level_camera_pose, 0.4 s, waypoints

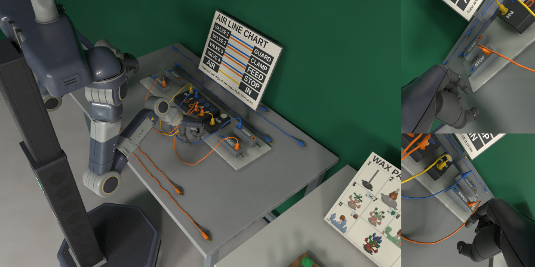R -13 986 973, 19 96 -22, 80 -3 59, 16, tips 15 25 124, 15 69 125, 6 44 74, -10 40 66, -22 39 60. L -318 986 1399, -18 96 23, -76 2 -65, 15, tips 16 -26 124, 15 -69 125, 7 -43 74, -10 -41 66, -21 -39 60. Base. Camera 1980, 1 70 72, 100 -1 0
R497747493519596478580497559016t500500500i500500500m500500500r500500500l500500500 L421747600482596523424502435015t500500500i500500500m500500500r500500500l500500500 B500500500

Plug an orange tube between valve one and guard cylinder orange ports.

R484750467541576450579499562016t500499500r500500499l500500499 L384749598459575552422501437015
